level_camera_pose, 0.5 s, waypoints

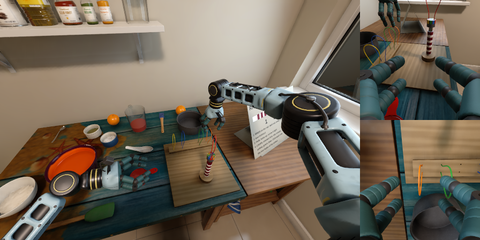R 163 482 516, 0 100 0, -97 0 -22, 53, tips 19 -35 131, 19 35 131, -19 35 131, -19 -35 131. L -128 451 256, 90 26 36, 37 0 -93, 40, tips 18 28 131, 19 -28 131, -19 -28 131, -19 28 131. Base. Camera 1388, 0 65 76, 100 0 0
R541621379500600500403500478053t500500500i500500500m500500500r500500500 L468613314590526536537500407040t500500500i500500500m500500500r500500500 B500500500

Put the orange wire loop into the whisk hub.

R541627379493600498403492478035t500510500i500491500m500491500r500509500
